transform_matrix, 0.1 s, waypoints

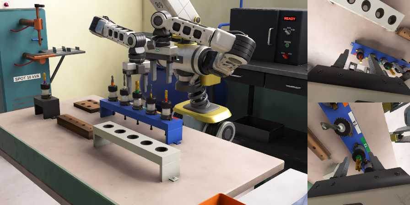R 315 -1 168, 0 0 -100, -98 21 0, 58. L 365 212 262, 0 0 -100, 21 -98 0, 58. Base. Camera 1236 1234 561, -61 -74 -28, -77 63 0
right matrix: -0.210 -0.978 -0.001 0.315 -0.978 0.210 0.000 -0.001 0.000 0.001 -1.000 0.168; gripper: 0.058
left matrix: 0.978 0.207 -0.004 0.365 0.207 -0.978 -0.002 0.212 -0.004 0.001 -1.000 0.262; gripper: 0.058
base: 0.000 0.000 0.000

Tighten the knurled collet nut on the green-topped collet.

right matrix: 0.568 -0.823 -0.001 0.315 -0.823 -0.568 -0.002 -0.001 0.001 0.002 -1.000 0.164
left matrix: 0.978 0.207 -0.004 0.364 0.207 -0.978 -0.002 0.212 -0.004 0.001 -1.000 0.261
